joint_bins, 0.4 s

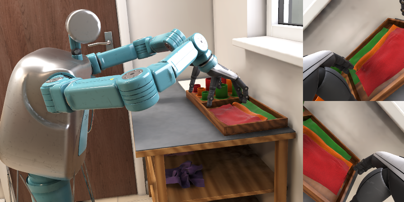R joints 120 41 -81 93 68 -78 48, 691 -200 114, 1 0 -100, 100 7 1, 96, tips 15 -11 123, 21 105 125, 4 106 125. L joints 123 10 -84 83 63 -90 75, 665 3 114, 1 0 -100, -100 -8 -1, 96, tips 15 11 123, 21 -104 124, 4 -105 126. Torso joints 70. Base. Camera 395 -1242 442, 4 96 -28, 99 -7 -9

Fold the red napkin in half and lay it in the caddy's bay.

138 155 130 180 138 113 151 255 128 128 128 128 128 128 128 128 128 135 137 135 173 138 105 158 255 128 128 128 128 128 128 128 128 128 128 128 128 128
